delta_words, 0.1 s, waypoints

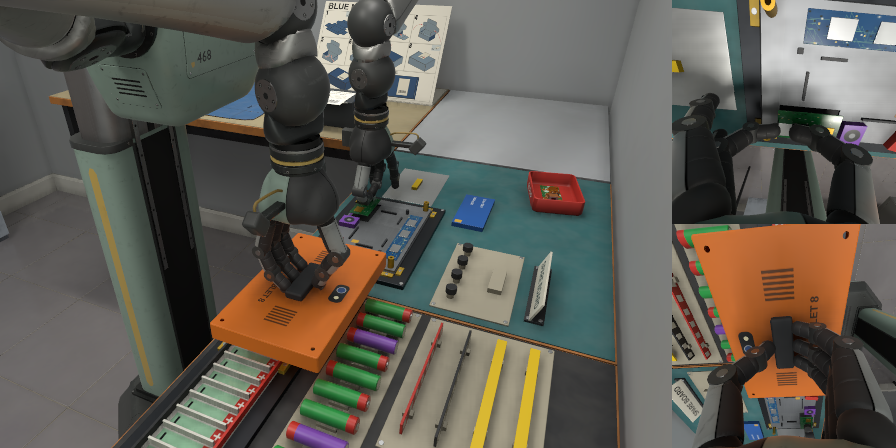R -43 373 520, 1 100 0, -91 1 41, 19, tips 0 -19 145, 23 17 146, 0 17 146, -23 17 146. L 60 438 851, 1 100 4, -41 4 -91, 8, tips 0 15 129, 23 -78 145, 0 -11 130, -23 -77 145. Base. Camera 467, -1 50 86, 100 1 0

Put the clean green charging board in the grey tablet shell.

R right 0 tipaway 0 close 14t500519492i500487495m500490497r500487495 L right 1 down 1 near 4 tipnear 3 tipright 2 close 8t500491496i500500500m500514492r500500500 B499500500
